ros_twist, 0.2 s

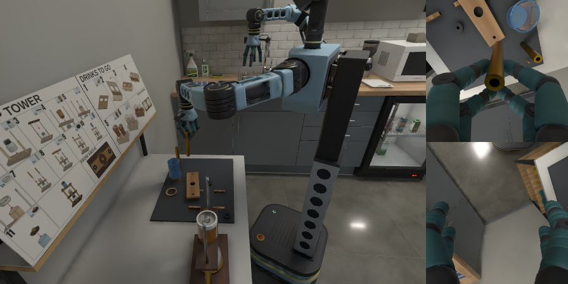R 378 -160 478, 0 0 -100, 0 100 0, 112, tips 19 -66 131, 19 66 131, -19 66 131, -19 -66 131. L 457 334 235, 1 0 -100, 99 12 1, 10, tips 19 12 130, 19 -14 131, -19 -5 130, -19 5 130. Base. Camera -142 1022 719, 49 -71 -50, -84 -55 -3

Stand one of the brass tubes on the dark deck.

right_twist: {linear: {x: 0.000, y: 0.000, z: 0.000}, angular: {x: 0.00, y: 0.00, z: 0.00}}
right_gripper: {position: 0.112}
right_thumb: {thumb_x: 0.000, thumb_y: 0.000, thumb_z: 0.000}
right_index: {index_x: 0.000, index_y: 0.000, index_z: 0.000}
right_middle: {middle_x: 0.000, middle_y: 0.000, middle_z: 0.000}
right_ring: {ring_x: 0.000, ring_y: 0.000, ring_z: 0.000}
left_twist: {linear: {x: -0.158, y: 0.149, z: 0.082}, angular: {x: 0.00, y: 0.00, z: 0.00}}
left_gripper: {position: 0.000}
left_thumb: {thumb_x: 0.000, thumb_y: 0.000, thumb_z: 0.000}
left_index: {index_x: 0.000, index_y: 0.000, index_z: 0.000}
left_middle: {middle_x: 0.000, middle_y: 0.000, middle_z: 0.000}
left_ring: {ring_x: 0.000, ring_y: 0.000, ring_z: 0.000}
cmd_vel: {linear: {x: 0.000, y: 0.000}, angular: {z: 0.00}}
